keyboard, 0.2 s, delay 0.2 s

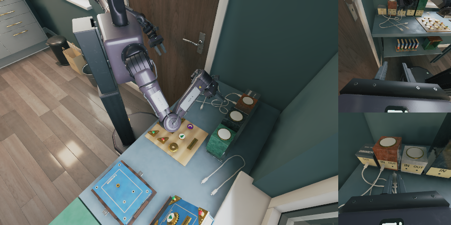R 322 743 655, 75 58 -31, -38 0 -93, 11. L -47 724 1110, 53 57 -62, -76 0 -65, 40. Base. Camera 835, 0 80 60, 100 0 0

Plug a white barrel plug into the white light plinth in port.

R> d2 f8 s13 e5 x11
